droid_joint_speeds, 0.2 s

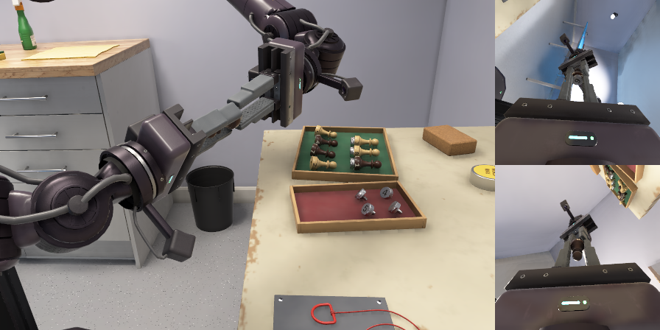R joints 41 3 -58 75 -33 24 -17, 447 284 191, -8 99 13, -65 5 -76, 26. L joints -18 96 -12 96 6 74 -16, 442 313 197, 13 -98 -16, 15 -14 98, 19. Torso joints 690. Camera 803 -10 350, -67 61 -43, 69 72 -5

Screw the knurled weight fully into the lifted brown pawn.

[-0.18, -0.23, 0.51, -0.13, -0.68, -0.26, 1.78, 1.00, -0.50, 0.15, 0.25, -0.04, 0.70, 0.00, -1.74, 0.89, 0.000]
